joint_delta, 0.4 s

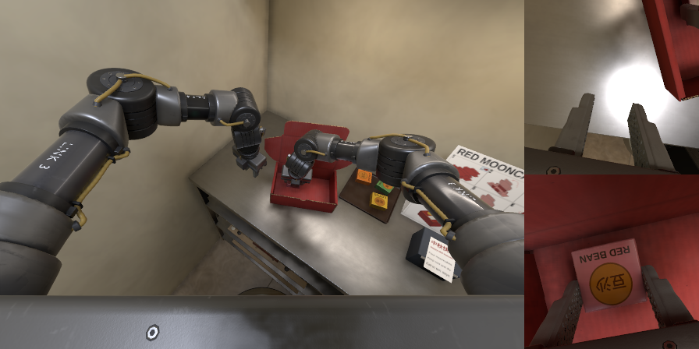R joints 67 13 -99 69 -60 -32 151, 599 -135 878, 30 -5 -95, -18 -98 0, 57. L joints 87 3 -109 78 -68 -7 123, 564 38 1001, 13 -2 -99, -67 -74 -7, 34. Torso joints 907. Base. Head 0 54. Camera 123 0 1593, 58 0 -81, 0 -100 0

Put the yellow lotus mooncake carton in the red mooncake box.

R504503504511490498508517 B500500500 E501499
